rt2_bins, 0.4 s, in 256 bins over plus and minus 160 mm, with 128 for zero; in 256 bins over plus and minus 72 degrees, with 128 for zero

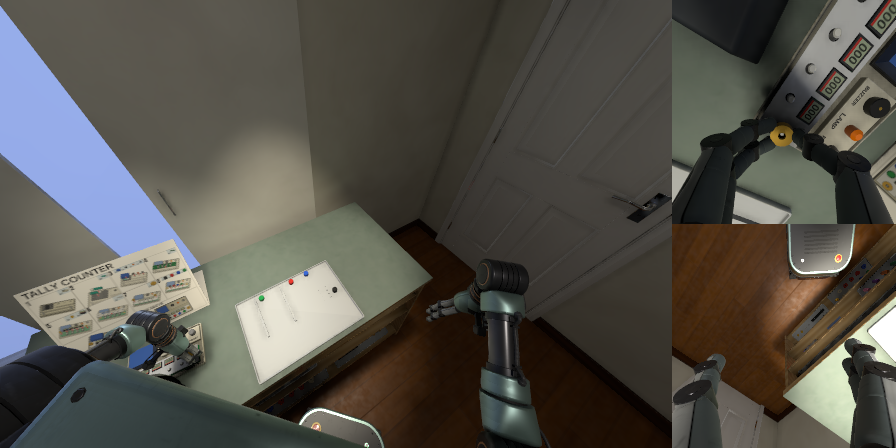R 452 -259 1014, 0 0 -100, 0 100 0, 126, tips 0 -75 146, 12 74 147, -12 74 147. L 224 539 835, 0 0 -100, 30 95 0, 16, tips 0 17 145, 12 -16 146, -12 -16 146. Base. Head 14 46. Camera 131 20 1664, 68 16 -72, 23 -97 0

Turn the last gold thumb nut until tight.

0 128 128 128 128 128 128 0 128 128 128 128 128 128 128 128 128 128 128 128 128 128 45 253 128 128 128 128 128 128 128 128 128 128 128 128 128 128
